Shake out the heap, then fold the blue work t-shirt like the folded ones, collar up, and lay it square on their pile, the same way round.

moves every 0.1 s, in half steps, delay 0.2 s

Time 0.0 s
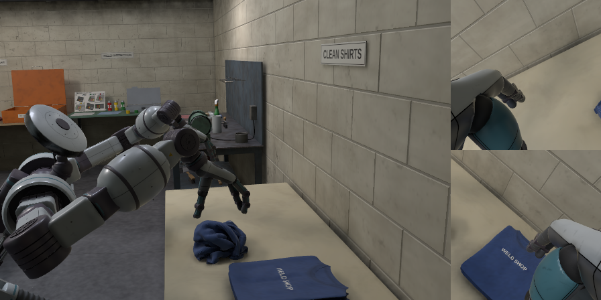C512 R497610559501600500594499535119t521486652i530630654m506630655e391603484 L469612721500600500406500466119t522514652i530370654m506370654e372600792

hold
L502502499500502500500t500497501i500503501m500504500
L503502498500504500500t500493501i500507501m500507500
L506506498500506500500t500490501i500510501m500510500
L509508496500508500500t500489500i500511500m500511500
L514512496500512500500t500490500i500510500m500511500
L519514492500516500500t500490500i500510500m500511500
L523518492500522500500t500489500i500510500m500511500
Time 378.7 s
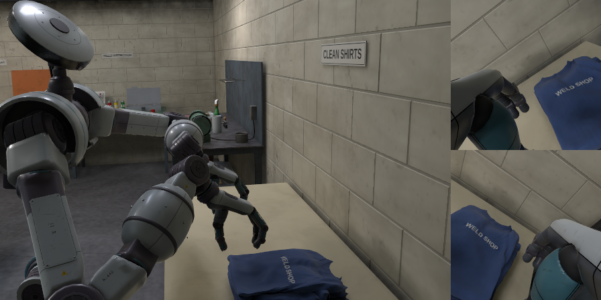C512 R511624531508600501599492514070t522512653i530603655m505603654e429621435 L502624601509600501401509487070t521487654i530397654m506397654e446571710

hold
hold
hold
hold
hold
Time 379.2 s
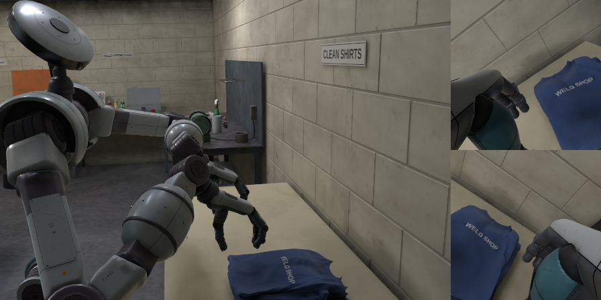C512 R511624531508600501599492514070t522512653i530603655m505603654e428621435 L502624601509600501401509487070t521487654i530397654m506397654e446571710

hold
hold
hold
hold
hold
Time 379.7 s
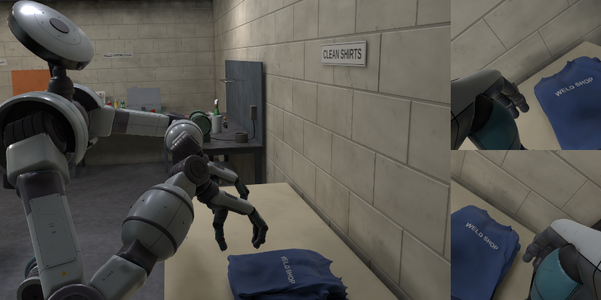C512 R511624531508600501599491514070t522512653i530603655m505603654e428621435 L502624601509600501401509487070t521487654i530397654m506397654e446571710

done
